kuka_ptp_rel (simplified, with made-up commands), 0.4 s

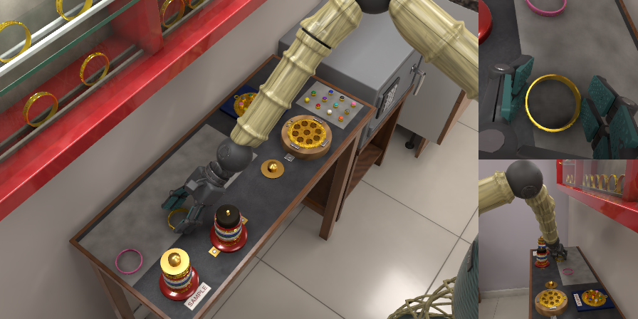R joints 116 20 35 100 28 8 94, 854 14 28, 48 51 -72, 73 -68 1, 65. Torso joints 595. Base. Camera 479 608 1193, 20 -56 -80, -94 -34 0

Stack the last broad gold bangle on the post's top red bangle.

PTP_REL {A1 2.73, A2 -0.72, A3 -0.97, A4 0.97, A5 1.93, A6 -0.16, A7 0.79}
GRIP(62.0)
